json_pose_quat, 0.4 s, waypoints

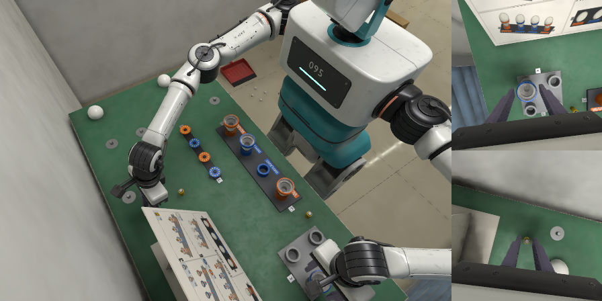R 662 -44 36, 20 2 -98, 10 -99 0, 30. L 379 388 79, 0 0 -100, 0 -100 0, 67. Base. Camera 639 329 848, -30 -44 -85, -84 54 1
{"right": {"position": [0.662, -0.044, 0.036], "rotation": [0.004, -0.994, -0.051, -0.100], "gripper": 0.030}, "left": {"position": [0.379, 0.388, 0.079], "rotation": [0.001, -1.000, 0.002, 0.000], "gripper": 0.067}, "base": [0.000, 0.000, 0.000]}

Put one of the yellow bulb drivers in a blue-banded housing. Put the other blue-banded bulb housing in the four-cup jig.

{"right": {"position": [0.662, -0.044, 0.035], "gripper": 0.000}, "left": {"gripper": 0.043}}
